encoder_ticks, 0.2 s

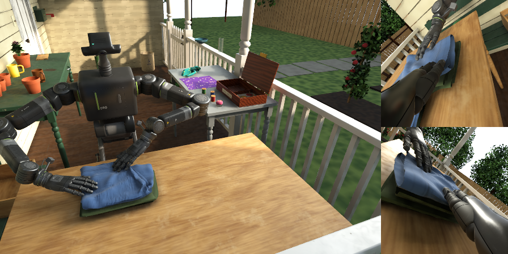R joints 74 57 -82 88 142 -35 -76, 553 -179 -10, 19 43 -88, 36 81 47, 29, tips 57 102 77, 27 141 100, 4 150 105, -19 141 101, -40 122 86. L joints 80 50 -84 120 68 -42 11, 439 56 8, 7 -17 -98, -46 87 -18, 30, tips 56 -103 75, 27 -144 97, 4 -153 102, -17 -145 97, -40 -123 85. Torso joints 191. Base. Camera 1419 17 756, -82 28 -50, 32 95 0
2889,2701,1120,3052,3658,1651,1185,29,57,102,77,27,141,100,4,150,105,-19,141,101,-40,122,86,2957,2621,1091,3418,2820,1576,2177,30,56,-103,75,27,-144,97,4,-153,102,-17,-145,97,-40,-123,85,191,0,0,2048

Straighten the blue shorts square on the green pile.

2937,2708,1092,3072,3616,1666,1259,29,57,103,76,27,142,100,4,151,104,-20,139,102,-40,123,85,2960,2616,1088,3413,2824,1563,2180,28,56,-103,75,26,-143,97,3,-147,109,-18,-144,99,-39,-123,86,191,0,0,2048
